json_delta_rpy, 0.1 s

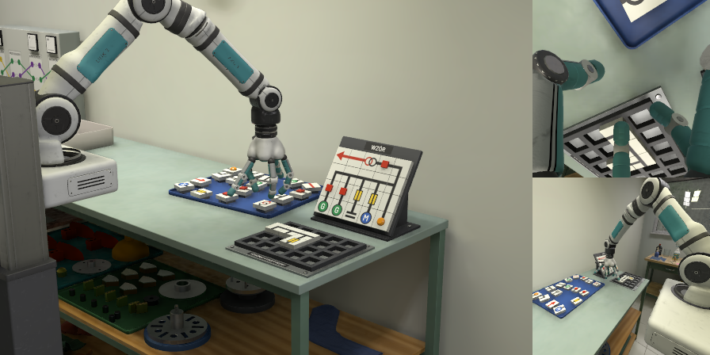R 587 -187 955, 0 -1 -100, 12 -99 1, 61, tips 0 -38 147, 110 -35 132, 23 31 147, -22 31 147, -110 -36 132. Base. Camera -882 -1652 1574, 68 68 -27, 70 -71 -1

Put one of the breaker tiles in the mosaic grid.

{"arm": {"position": {"x": 11.5, "y": 21.0, "z": -0.1}, "rotation": {"roll": 0.0, "pitch": -0.1, "yaw": 0.9}, "grip": 0.39}}
